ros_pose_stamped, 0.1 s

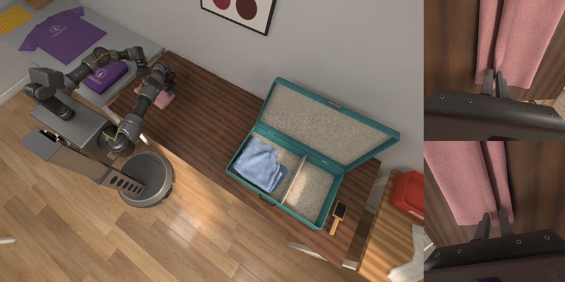R 609 -46 36, -24 9 -97, 97 -4 -25, 20. L 617 193 36, -25 -5 -97, -97 8 25, 8. Base. Camera 6 -833 1261, 33 23 -92, 51 -86 -3
right_pose: {position: {x: 0.6092, y: -0.0456, z: 0.0361}, orientation: {x: -0.721, y: -0.681, z: 0.057, w: 0.117}}
right_gripper: {position: 0.0204}
left_pose: {position: {x: 0.6166, y: 0.1925, z: 0.0363}, orientation: {x: 0.676, y: -0.725, z: -0.069, w: 0.108}}
left_gripper: {position: 0.0079}
base: {forward: 0.0000, left: 0.0000, turn_left: 0.000}

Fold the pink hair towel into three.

right_pose: {position: {x: 0.6103, y: -0.0454, z: 0.0361}, orientation: {x: -0.726, y: -0.682, z: 0.029, w: 0.078}}
right_gripper: {position: 0.0364}
left_pose: {position: {x: 0.6166, y: 0.1927, z: 0.0363}, orientation: {x: 0.678, y: -0.730, z: -0.033, w: 0.076}}
left_gripper: {position: 0.0359}
base: {forward: -0.0002, left: 0.0000, turn_left: 0.000}
